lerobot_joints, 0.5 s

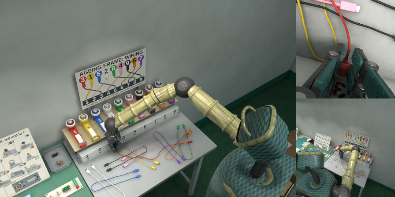R joints 106 4 46 75 121 56 -113, 836 85 50, 0 -1 -100, 21 98 -1, 15. Torso joints 668. Camera -10 711 1464, 49 -54 -68, -73 -69 2
{"j1.pos": 106.0, "j2.pos": 3.7, "j3.pos": 45.9, "j4.pos": 75.1, "j5.pos": 121.4, "j6.pos": 56.1, "j7.pos": -113.0, "grip.pos": 13, "t1.pos": 668.4}

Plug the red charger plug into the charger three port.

{"j1.pos": 106.4, "j2.pos": 3.4, "j3.pos": 44.9, "j4.pos": 75.3, "j5.pos": 119.3, "j6.pos": 53.9, "j7.pos": -111.6, "grip.pos": 0, "t1.pos": 668.3}
